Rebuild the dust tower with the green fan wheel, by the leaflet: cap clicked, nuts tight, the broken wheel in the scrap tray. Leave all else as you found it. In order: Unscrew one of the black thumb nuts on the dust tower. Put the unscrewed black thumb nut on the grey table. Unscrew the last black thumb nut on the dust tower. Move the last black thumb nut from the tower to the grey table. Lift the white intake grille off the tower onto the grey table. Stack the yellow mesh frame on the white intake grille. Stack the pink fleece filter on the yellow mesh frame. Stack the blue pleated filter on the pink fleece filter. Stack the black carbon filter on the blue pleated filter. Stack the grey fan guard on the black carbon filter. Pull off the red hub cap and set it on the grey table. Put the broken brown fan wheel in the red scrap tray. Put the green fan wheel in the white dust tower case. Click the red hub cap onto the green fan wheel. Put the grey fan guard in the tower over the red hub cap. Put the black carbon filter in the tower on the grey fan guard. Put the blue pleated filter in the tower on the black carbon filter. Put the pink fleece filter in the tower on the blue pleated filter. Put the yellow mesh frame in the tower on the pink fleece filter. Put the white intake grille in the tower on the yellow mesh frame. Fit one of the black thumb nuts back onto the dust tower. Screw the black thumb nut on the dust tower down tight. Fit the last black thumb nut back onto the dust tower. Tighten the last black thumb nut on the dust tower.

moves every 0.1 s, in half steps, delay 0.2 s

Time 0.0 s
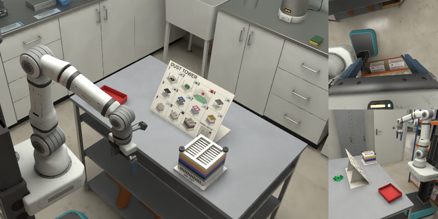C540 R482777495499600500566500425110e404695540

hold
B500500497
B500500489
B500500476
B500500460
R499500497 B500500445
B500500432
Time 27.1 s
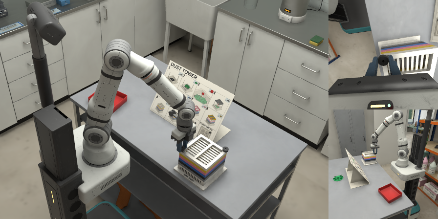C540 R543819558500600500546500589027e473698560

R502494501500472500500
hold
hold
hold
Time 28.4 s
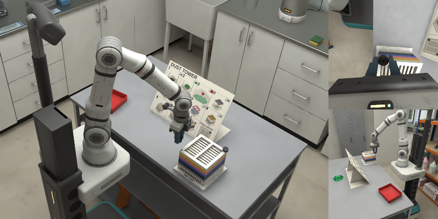C540 R536816572500600500572500569027e466696563

R454562587502586501500
R454562587502586501500
R455564589503586499500
R455564589502586501500
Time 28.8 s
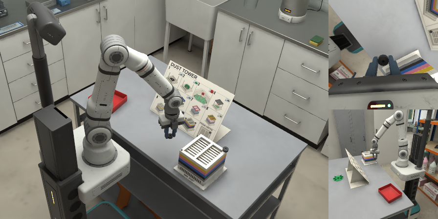C540 R527828588500600499598500522027e472698570

R454562587502586501500
R456560583502586501500
R460554576502582501500
R472540558502568501500
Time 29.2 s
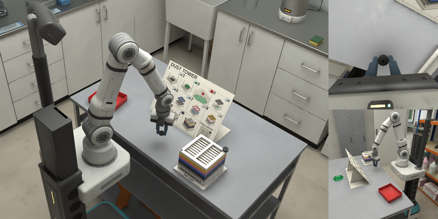C540 R516842608500600499589500454027e480702582

R483526539502550501500
R492512518503528499500
hold
hold
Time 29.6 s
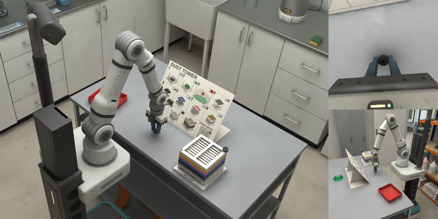C540 R512849617500600500566500424027e483705591

hold
R500508500
R500518500
R502522501
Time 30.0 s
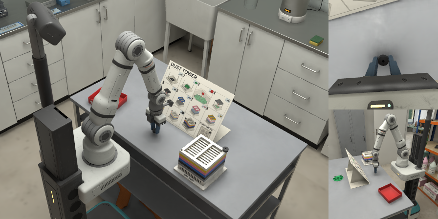C540 R512849617500600501565500424027e483706591

R503520499499500502513
hold
R500504500
hold
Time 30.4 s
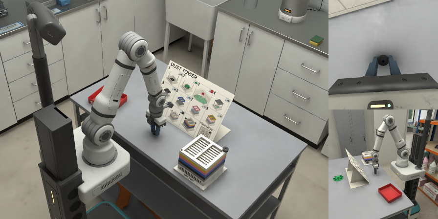C540 R512853617499600500565500424037e486708594

R500498500
R500484500
R501466498500504500500
R508440493501520498500
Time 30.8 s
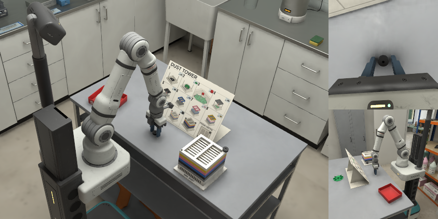C540 R512853617499600500565500424040e486707593

R519422486500540500500
R535416474500568500500
R551422462500588500500
R565434454500598500500
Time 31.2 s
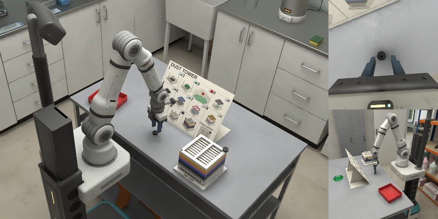C540 R515840615500600500548500412040e476701582

R575444448499600502500
R579454445499598502500
R580460442500598500500
R581468440500600500500
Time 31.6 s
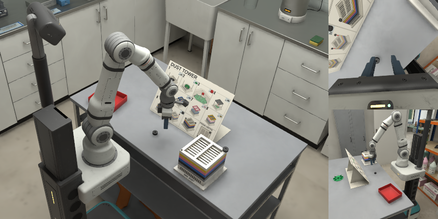C540 R531825604499600500471500404040e474699574

R583472441500600500500
R585476442498598499500
R586478440498598499500
R586480440500598500500
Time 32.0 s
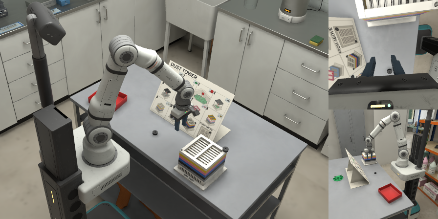C540 R547819593500600501419500441040e480700570

R586482440500600500500
R586486440500600500500
R587488439500598500500
R587488439500598500500
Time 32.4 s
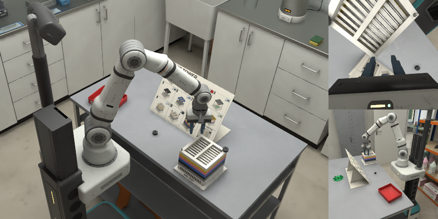C540 R567815579500600501402500518040e491704567

R584488439498598499500
R580490444498600499500
R572492449500596500500
R553494463500580500500
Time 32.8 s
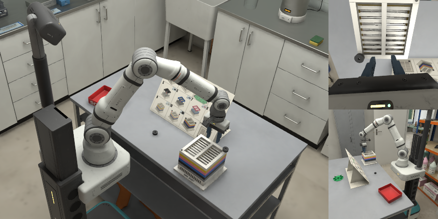C540 R585813566500600500438500579040e503710563

R533496477498558499500
R515498490499530497500
R505500496501510498500
hold
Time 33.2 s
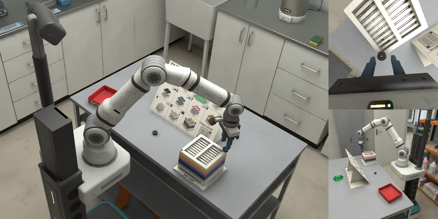C540 R593812560500600500478500598040e508714561

R499498502
R499502502
R499514502
R499530502
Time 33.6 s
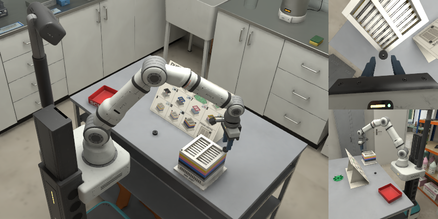C540 R593812560500600500478500598040e508714561

R500538500
R500536500498500499479
R498522499
R500506500500500500500
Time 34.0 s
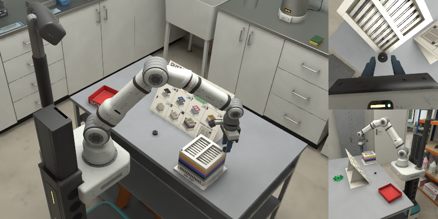C540 R593819560500600500478500598040e511716561

hold
hold
hold
R499498502500492500500
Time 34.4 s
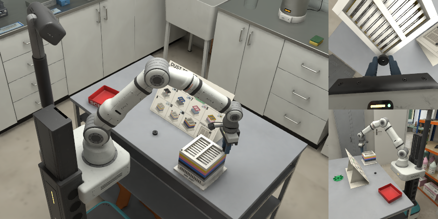C540 R593820560500600500478500598027e511716561

R499498502500450500500
R499498502500404500490
R499498502500380500500
R499498502498376499500
